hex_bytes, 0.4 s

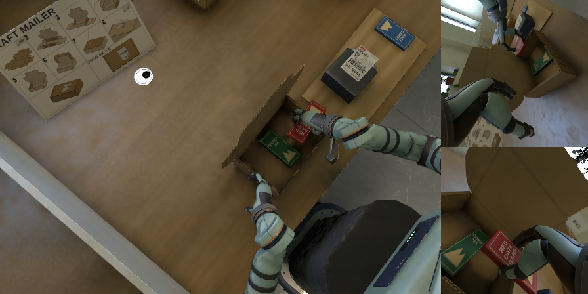R 246 1298 346, -8 99 7, -77 -11 63, 45, tips 12 10 105, 18 67 105, 3 68 106. L 86 1246 143, -41 90 13, -20 5 -98, 66, tips 12 -1 105, 18 -79 105, 3 -79 105. Base. Camera 1422, 0 98 21, 100 0 0

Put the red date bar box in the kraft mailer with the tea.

B48926974800800800A3580381B7FE8077E57FF8007F17F37FE8048018008008002E8800800800800800800800800800800800800
